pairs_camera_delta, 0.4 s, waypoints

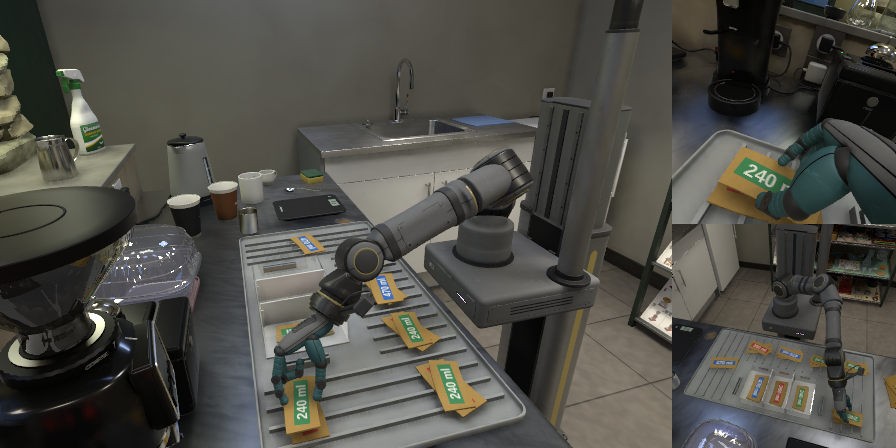R -51 248 604, 9 99 -11, -99 8 -9, 21, tips 13 16 105, 12 63 106, 5 37 56. Base. Camera 509, -3 -92 -40

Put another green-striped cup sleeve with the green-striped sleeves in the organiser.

position x=-2 y=-40 z=+19 rotation rx=+2.3 ry=-21.8 rz=-4.4 grip=-15 thumb thumb_x=+0 thumb_y=+4 thumb_z=+0 index index_x=+0 index_y=-4 index_z=+0 middle middle_x=+0 middle_y=+0 middle_z=+0 | base forward=+0 left=+0 turn_left=+0.0
